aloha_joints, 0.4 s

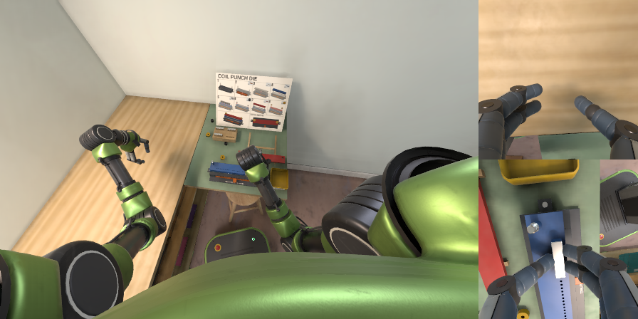R joints -22 -7 128 -26 -93 -146, 419 -140 82, -6 -3 -100, -93 36 5, 9, tips 0 -13 146, 12 13 147, -12 13 146. L joints 21 20 101 30 -93 138, 591 357 126, 0 0 -100, 87 -50 0, 40, tips 0 29 145, 12 -28 147, -12 -29 146. Torso joints 601. Base. Head -12 60. Camera 99 -13 790, 49 -11 -87, -21 -98 0
[0.364, 0.357, 1.759, 0.521, -1.620, 2.414, 0.32, 0.000, 0.029, 0.145, 0.012, -0.028, 0.147, -0.012, -0.029, 0.146, -0.378, -0.118, 2.226, -0.459, -1.616, -2.549, 0.07, 0.000, -0.013, 0.146, 0.012, 0.013, 0.147, -0.012, 0.013, 0.146, 0.601, 0.000, 0.000, 0.000, -0.211, 1.048]

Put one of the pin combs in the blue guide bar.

[0.364, 0.357, 1.759, 0.521, -1.620, 2.414, 0.32, 0.000, 0.029, 0.145, 0.012, -0.028, 0.147, -0.012, -0.028, 0.146, -0.380, -0.103, 2.248, -0.461, -1.652, -2.565, 0.14, 0.000, -0.018, 0.146, 0.012, 0.018, 0.147, -0.012, 0.019, 0.146, 0.601, 0.000, 0.000, 0.000, -0.210, 1.048]
